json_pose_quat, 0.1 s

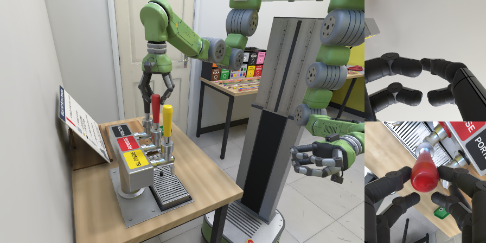R 596 -172 358, 0 0 -100, 56 -83 0, 26, tips 18 -21 146, 18 21 146, -18 15 145, -18 -15 145. L 522 282 293, 92 -36 -16, 40 85 35, 0, tips 0 0 147, 18 -11 108, -18 -11 108, -18 11 108. Base. Camera 1010 352 605, -64 -62 -45, -71 70 4
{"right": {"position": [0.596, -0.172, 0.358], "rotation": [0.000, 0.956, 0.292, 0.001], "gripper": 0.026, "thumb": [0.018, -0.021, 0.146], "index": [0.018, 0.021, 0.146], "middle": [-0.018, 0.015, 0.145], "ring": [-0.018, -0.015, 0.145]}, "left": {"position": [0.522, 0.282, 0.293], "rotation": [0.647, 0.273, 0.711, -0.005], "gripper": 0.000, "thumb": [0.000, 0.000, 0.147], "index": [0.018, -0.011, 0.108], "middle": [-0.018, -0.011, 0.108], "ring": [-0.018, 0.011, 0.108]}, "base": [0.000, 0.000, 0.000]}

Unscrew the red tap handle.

{"right": {"position": [0.597, -0.172, 0.358], "rotation": [0.000, 0.957, 0.290, 0.001], "gripper": 0.009, "thumb": [0.018, 0.009, 0.130], "index": [0.018, -0.018, 0.123], "middle": [-0.018, -0.018, 0.124], "ring": [-0.018, 0.018, 0.124]}, "left": {"rotation": [0.647, 0.274, 0.712, -0.005], "index": [0.018, -0.012, 0.109], "middle": [-0.018, -0.012, 0.108], "ring": [-0.018, 0.011, 0.109]}}
